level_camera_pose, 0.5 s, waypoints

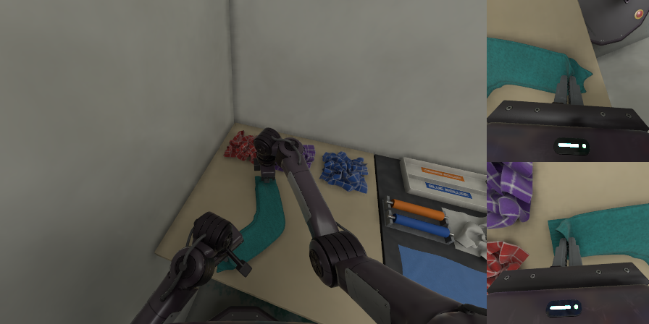R 89 628 464, 8 99 7, 1 7 -100, 3. L -49 628 184, 7 100 6, -76 9 -65, 3. Base. Head 0 49. Camera 1466, 0 75 66, 100 0 0
R522657366508599507501507400003 L488657296507600506424509435003 B500500500 E500500

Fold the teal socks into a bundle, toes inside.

R521661367507600502497503400005 L485661298506600504422507438004
